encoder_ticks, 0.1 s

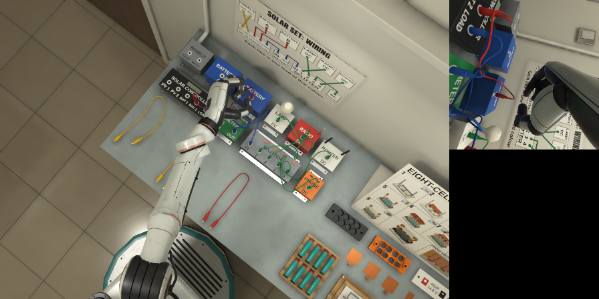R joints -32 25 103 50 -31 -97, 778 307 157, 83 -39 -41, 45 89 6, 10, tips 24 45 154, 25 90 157, 9 62 105, -14 57 93, -30 55 85. Torso joints 431. Base. Camera 441 90 1404, 12 11 -99, 72 -70 1
1685,2336,3222,2613,1692,943,10,24,45,154,25,90,157,9,62,105,-14,57,93,-30,55,85,431,0,0,2048

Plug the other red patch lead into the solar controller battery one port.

1717,2242,3275,2560,1843,900,10,24,45,154,25,89,157,8,62,105,-14,58,94,-30,55,85,431,0,0,2048
